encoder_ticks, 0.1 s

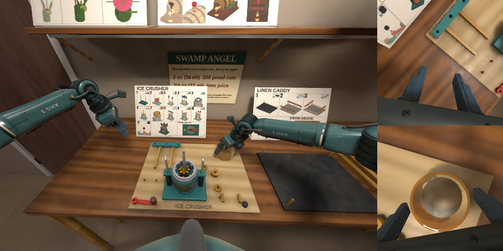R joints 83 37 -104 82 -100 53 20, 580 -173 59, 29 17 -94, 49 -87 0, 106. L joints 78 52 -73 79 -86 81 -38, 562 287 184, 15 -30 -94, -89 -45 0, 44. Torso joints 410. Base. Camera 116 2 552, 80 2 -61, 2 -100 0
2997,2468,867,2980,913,2648,2276,106,2938,2641,1221,2952,1064,2966,1620,44,410,0,0,2048

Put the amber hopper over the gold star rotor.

2987,2458,866,2965,909,2639,2274,106,2938,2641,1221,2952,1064,2966,1620,44,410,0,0,2048
